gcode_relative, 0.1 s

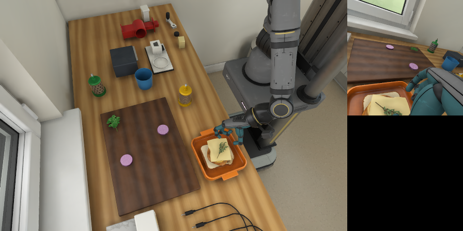R 317 241 106, 27 31 -91, 75 -66 0, 29, tips 13 8 93, 14 63 92, 5 37 59. Base. Camera 584 506 800, -15 -51 -85, -96 29 0

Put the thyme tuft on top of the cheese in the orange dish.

G91 G1 X-9.6 Y1.9 Z18.3 A0.0 B0.0 C0.0 S33.7
M100 (thumb) -0.2 1.0 -1.4
